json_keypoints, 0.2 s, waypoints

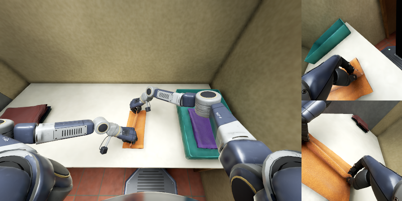R 516 111 38, 0 4 -100, -1 100 4, 2, tips 16 34 125, 20 52 126, 6 51 126, -13 47 122, -27 49 109. L 299 122 39, 0 0 -100, -1 100 0, 0, tips 17 -40 125, 22 -56 127, 8 -53 127, -13 -48 122, -27 -48 109. Base. Head 0 52. Camera 109 2 694, 62 0 -79, 0 -100 0
{"right": {"points": [515.6, 106.1, 158.1, 515.7, 100.5, 37.7, 515.5, 122.4, 38.7], "thumb": [15.6, 34.2, 124.7], "index": [20.3, 51.7, 125.6], "middle": [6.0, 50.6, 126.5], "ring": [-12.5, 46.7, 121.8], "little": [-27.4, 49.0, 109.3]}, "left": {"points": [299.3, 121.8, 159.3, 299.1, 131.9, 39.3, 299.2, 111.9, 39.3], "thumb": [17.2, -40.1, 124.9], "index": [22.3, -56.0, 126.6], "middle": [7.8, -52.8, 126.6], "ring": [-13.1, -48.1, 121.6], "little": [-27.1, -48.4, 109.4]}, "base": [0.0, 0.0, 0.000], "head": [0.001, 0.902]}

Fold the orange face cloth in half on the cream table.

{"right": {"points": [515.7, 106.9, 157.2, 515.8, 102.2, 36.9, 515.7, 122.2, 37.8], "thumb": [20.7, 74.3, 103.5], "index": [19.3, 29.6, 114.7], "middle": [4.8, 35.8, 118.4], "ring": [-12.5, 47.4, 121.8], "little": [-27.2, 49.1, 109.3]}, "left": {"points": [299.5, 122.5, 158.8, 299.1, 132.8, 38.8, 299.3, 112.8, 38.8], "thumb": [20.7, -80.1, 101.8], "index": [19.0, -31.3, 114.6], "middle": [4.8, -38.4, 118.6], "ring": [-12.8, -47.5, 121.6], "little": [-27.5, -49.2, 109.4]}, "base": [0.0, -0.1, 0.000]}
